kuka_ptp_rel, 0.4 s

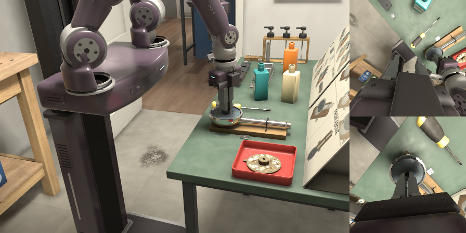R joints -43 30 31 90 0 29 75, 354 82 80, 1 0 -100, 54 84 1, 10. L joints 13 -13 20 131 0 42 27, 280 241 246, 0 0 -100, 65 -76 0, 45. Torso joints 737. Base. Camera 618 -926 577, -36 82 -45, 93 37 -7

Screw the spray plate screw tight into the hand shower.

R: PTP_REL {A1 0.18, A2 -0.10, A3 0.19, A4 -0.02, A5 0.07, A6 -0.18, A7 46.32}
R: GRIP(0.0)
L: PTP_REL {A1 -0.04, A2 0.05, A3 0.01, A4 -0.04, A5 -0.01, A6 0.00, A7 0.05}
